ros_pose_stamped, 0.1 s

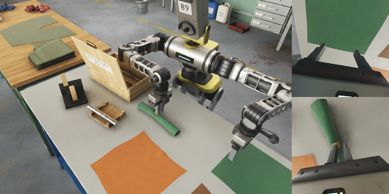R 405 71 40, 0 0 -100, -99 12 0, 18. L 390 464 64, 0 0 -100, 99 -11 0, 90. Base. Camera 1009 524 780, -56 -51 -66, -67 74 0
right_pose: {position: {x: 0.4046, y: 0.0708, z: 0.0400}, orientation: {x: -0.665, y: 0.747, z: -0.002, w: 0.002}}
right_gripper: {position: 0.0181}
left_pose: {position: {x: 0.3901, y: 0.4639, z: 0.0639}, orientation: {x: -0.747, y: -0.665, z: 0.000, w: 0.000}}
left_gripper: {position: 0.0896}
base: {forward: 0.0000, left: 0.0000, turn_left: 0.000}

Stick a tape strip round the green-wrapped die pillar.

right_pose: {position: {x: 0.4060, y: 0.0713, z: 0.0439}, orientation: {x: -0.665, y: 0.747, z: 0.002, w: 0.000}}
right_gripper: {position: 0.0301}
base: {forward: 0.0000, left: -0.0001, turn_left: 0.000}
